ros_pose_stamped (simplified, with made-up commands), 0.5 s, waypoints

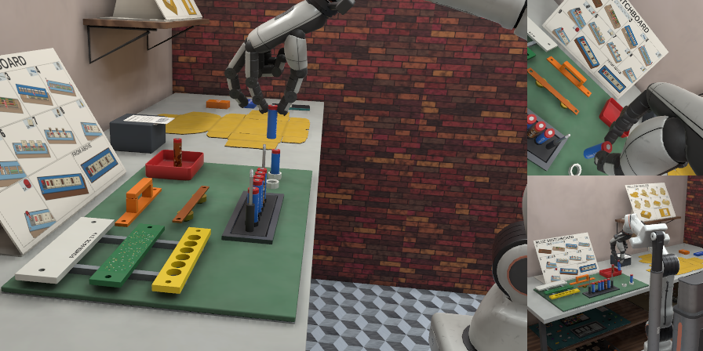R 534 -119 192, 0 -18 -98, 100 0 0, 36, tips 32 48 177, 29 83 178, 6 127 178, -14 57 94, -30 56 84. Base. Camera 439 895 368, 10 -95 -30, -99 -12 4
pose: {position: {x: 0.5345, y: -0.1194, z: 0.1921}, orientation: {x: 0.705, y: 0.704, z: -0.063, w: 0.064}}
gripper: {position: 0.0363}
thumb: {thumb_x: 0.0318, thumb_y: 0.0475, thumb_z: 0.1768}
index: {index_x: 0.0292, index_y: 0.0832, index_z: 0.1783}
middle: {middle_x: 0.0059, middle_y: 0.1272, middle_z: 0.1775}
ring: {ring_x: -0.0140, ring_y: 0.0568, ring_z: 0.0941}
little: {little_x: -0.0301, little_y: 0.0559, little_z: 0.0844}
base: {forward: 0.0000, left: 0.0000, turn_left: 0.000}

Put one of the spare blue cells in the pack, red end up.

pose: {position: {x: 0.5394, y: -0.0091, z: 0.2040}, orientation: {x: 0.704, y: 0.705, z: -0.059, w: 0.062}}
gripper: {position: 0.0209}
thumb: {thumb_x: 0.0319, thumb_y: 0.0516, thumb_z: 0.1757}
index: {index_x: 0.0290, index_y: 0.0786, index_z: 0.1769}
ring: {ring_x: -0.0141, ring_y: 0.0573, ring_z: 0.0936}
little: {little_x: -0.0303, little_y: 0.0563, little_z: 0.0832}
base: {forward: 0.0001, left: -0.0004, turn_left: 0.000}
